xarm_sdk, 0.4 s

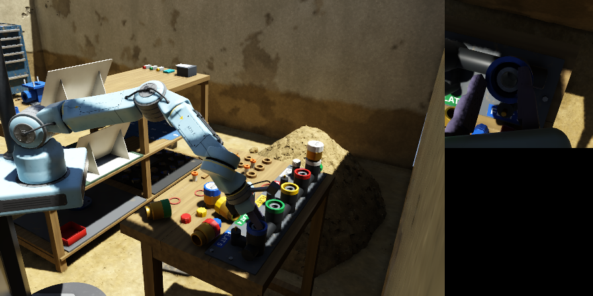R 651 -468 107, 49 -21 -84, -36 -93 2, 39. Base. Camera 341 -1201 674, 25 88 -41, 97 -26 3
arm.set_servo_cartesian([651.1, -468.1, 107.5, 178.9, -32.3, -20.7])
arm.set_gripper_position(455)
base.move(0.0, 0.0, 0.0)

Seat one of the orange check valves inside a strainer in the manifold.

arm.set_servo_cartesian([650.4, -470.0, 119.5, 178.9, -32.3, -20.7])
arm.set_gripper_position(453)
base.move(-0.1, 0.1, 0.0)
